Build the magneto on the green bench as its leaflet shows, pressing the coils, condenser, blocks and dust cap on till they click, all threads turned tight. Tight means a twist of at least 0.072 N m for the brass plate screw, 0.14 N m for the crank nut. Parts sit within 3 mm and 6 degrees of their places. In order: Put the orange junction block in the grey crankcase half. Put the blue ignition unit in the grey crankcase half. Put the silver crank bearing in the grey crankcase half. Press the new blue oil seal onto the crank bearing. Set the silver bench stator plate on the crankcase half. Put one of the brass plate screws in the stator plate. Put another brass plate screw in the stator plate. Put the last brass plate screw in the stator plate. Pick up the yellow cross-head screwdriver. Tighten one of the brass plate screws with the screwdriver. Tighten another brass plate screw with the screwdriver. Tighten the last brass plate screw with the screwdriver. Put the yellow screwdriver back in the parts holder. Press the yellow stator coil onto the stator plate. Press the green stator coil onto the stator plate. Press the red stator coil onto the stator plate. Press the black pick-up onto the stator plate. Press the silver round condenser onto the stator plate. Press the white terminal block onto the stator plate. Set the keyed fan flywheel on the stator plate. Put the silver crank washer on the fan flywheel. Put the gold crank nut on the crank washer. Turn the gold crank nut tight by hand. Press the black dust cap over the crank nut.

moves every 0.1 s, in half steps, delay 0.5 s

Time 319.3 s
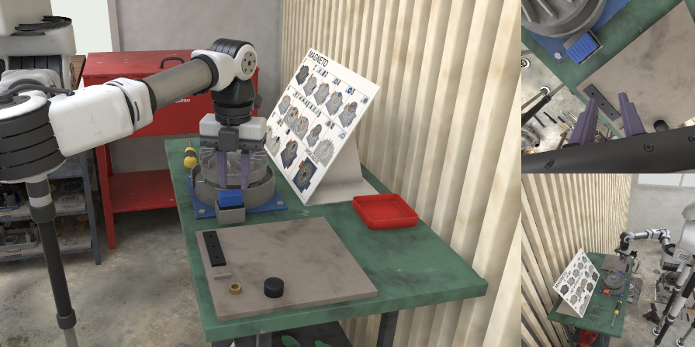C525 R488604447500600499599500486029e424555383

R501526434499460501500
R501528434499462501500
R503530435500462500500
R502532438499462499500
R501532445499462499500
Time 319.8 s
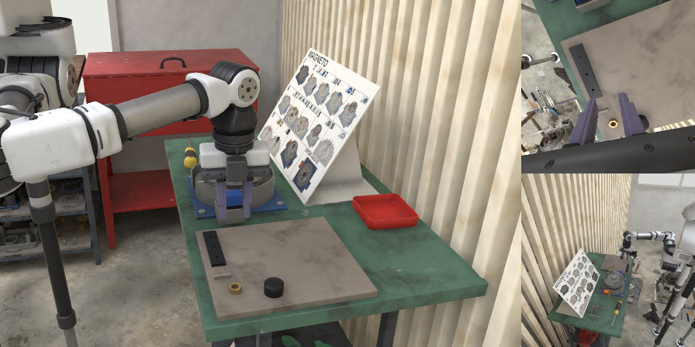C525 R489610430500600500597500523029e412561380

R500530459499470501500
R501526475500480500500
R502516487500490500500
hold
R500500500
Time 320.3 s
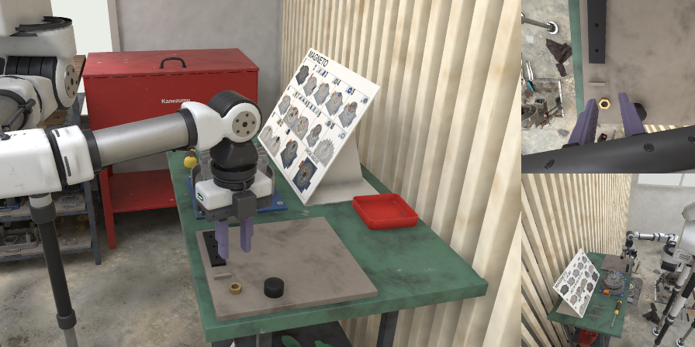C525 R490618413500600500584500554029e405564380

hold
R501504501
R501518501
R501532504
R500534503
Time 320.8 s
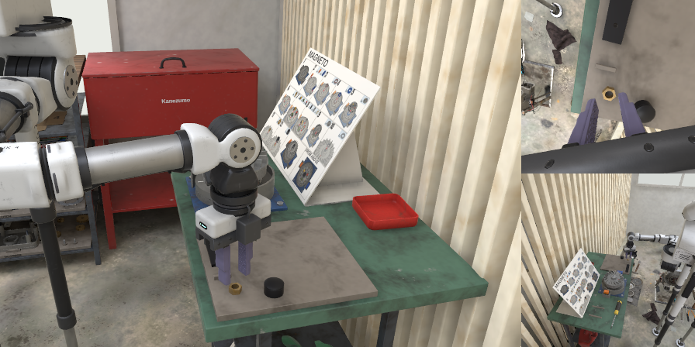C525 R490622408500600500576500565029e404566380

R501526501
R500518500e496516501
R500512500
hold
hold
R500504500500500500492
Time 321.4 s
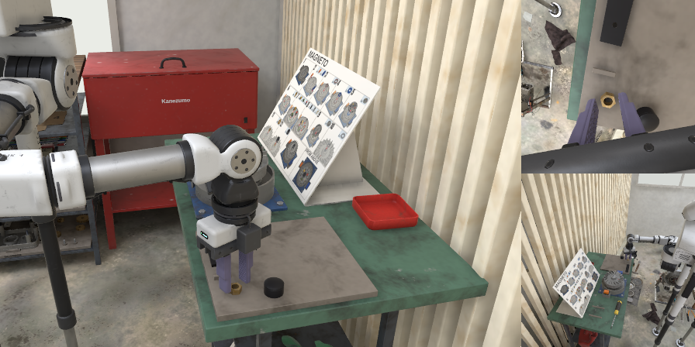C525 R490628408500600500576500565029e404568380

hold
hold
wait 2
R500504500500500500492
hold
R500504500500500500492
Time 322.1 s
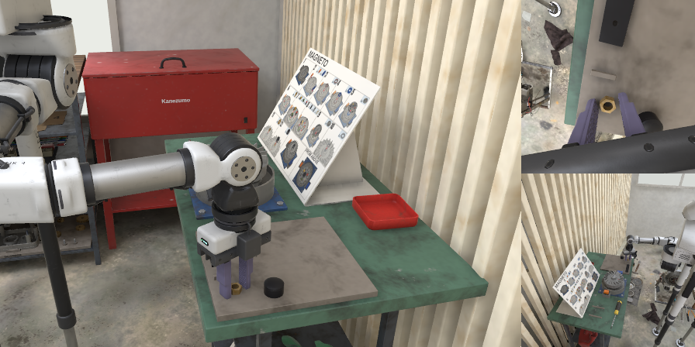C525 R490630408500600500576501565029e405570380

hold
R500504500499500499492
hold
R500504500500500500500
hold
hold
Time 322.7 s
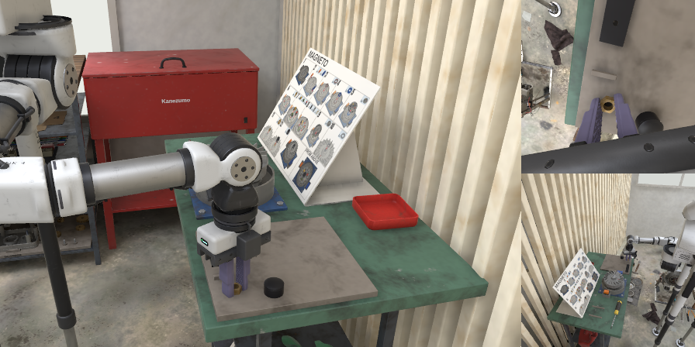C525 R490630408499600500576501565018e404570380

R500490500
R501476501500498500500
R501458513500488500500
R499448525500478500500
R498446542500468500500
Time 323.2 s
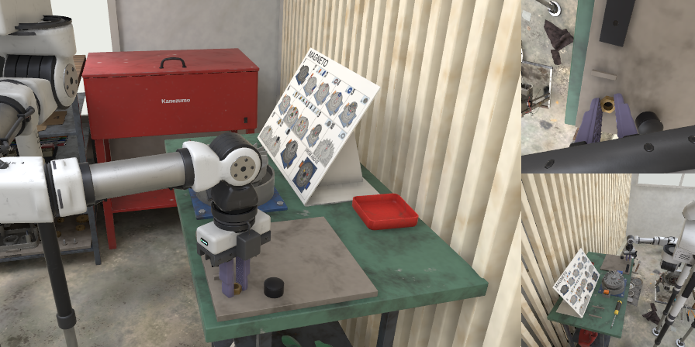C525 R490630408500600499576501565018e404570380

R498452557500464500500
R497460565500462500500
R497464568501462501500
R497468571501460501500e537490504
R499472572500460500500e539492504
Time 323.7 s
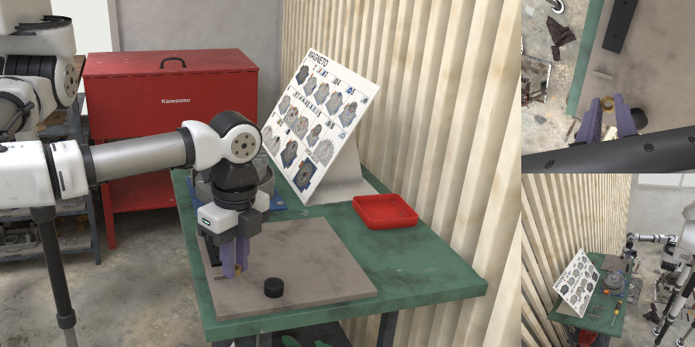C525 R490619413500600499566501575018e406564380

R497474573500462500500e544490506
R497476573501462501500
R498476575500462500500
R498480575500462500500
R498480575500462500500
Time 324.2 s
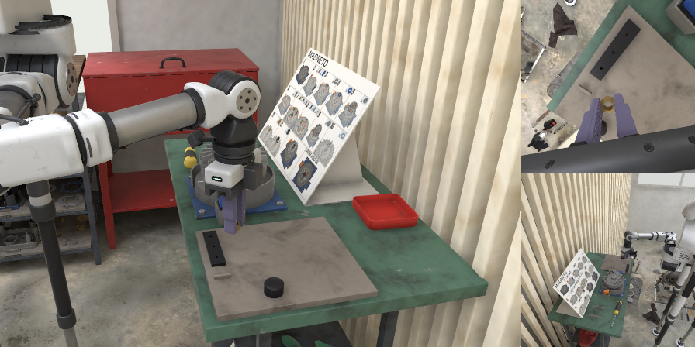C525 R489610431500600499536501593018e415560380

R496482575501460501500
R496482575501460501500
R497482576500462500500
R497486576500462500500
R497488576500462500500
